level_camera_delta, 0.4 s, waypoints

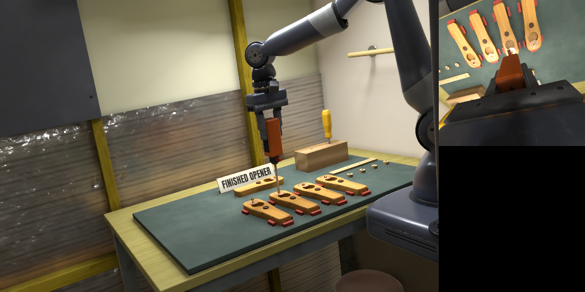R 115 218 1113, 0 100 0, -89 0 -46, 42. Base. Camera 437, -3 20 98, 99 15 0

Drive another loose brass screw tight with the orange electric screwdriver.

R500508500500500500490
